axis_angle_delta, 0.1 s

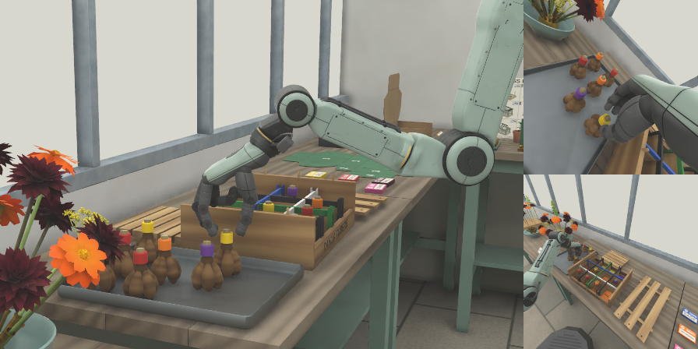R 621 -34 99, 0 0 -100, 97 -25 0, 33, tips 20 30 149, 31 82 150, 8 83 150, -13 48 79. Base. Camera 776 1284 467, -16 -97 -20, -99 16 1

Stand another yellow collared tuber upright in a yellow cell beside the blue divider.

position: -0.1 0.0 -1.3; rotation: 0.35 -0.93 -0.12 0.2; gripper: 2.4; thumb: 0.0 0.5 -0.1; index: 0.0 -0.6 0.0; middle: 0.0 -0.5 0.0; ring: 0.0 0.0 0.0
base: 0.0 0.0 0.0
